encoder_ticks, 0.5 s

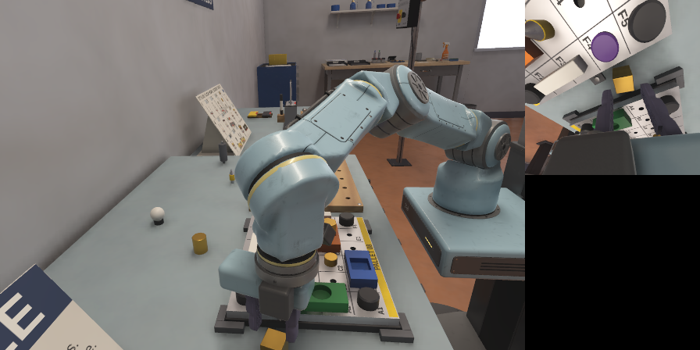R joints -39 65 38 43 -63 96 -39, 506 537 40, 1 0 -100, 96 -28 1, 36. Torso joints 465. Base. Camera 489 820 359, 13 -92 -38, -99 -12 -5
1608,2782,2478,2534,1326,3140,1603,36,465,0,0,2048

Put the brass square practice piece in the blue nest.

1617,2803,2491,2553,1319,3103,1624,36,465,0,0,2048
